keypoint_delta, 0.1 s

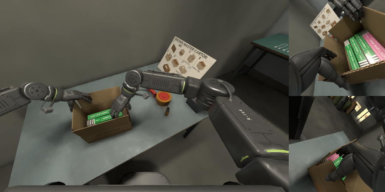R -106 467 277, -5 100 5, -72 0 -69, 70, tips 13 -2 105, 17 80 105, 3 81 105, -10 81 102, -23 81 89. L -332 468 325, -2 100 3, -79 1 -62, 81, tips 13 11 103, 17 -86 105, 4 -90 105, -10 -90 102, -21 -89 85. Base. Head 0 50. Camera 636, 0 77 64, 100 0 0

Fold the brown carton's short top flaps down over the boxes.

R487501495496499497503499503t500500500i501501500m500500500r500500500l500500500 L512498505501501499499501501t500499500i500497499m500500500r500500500l497500501 B500500500
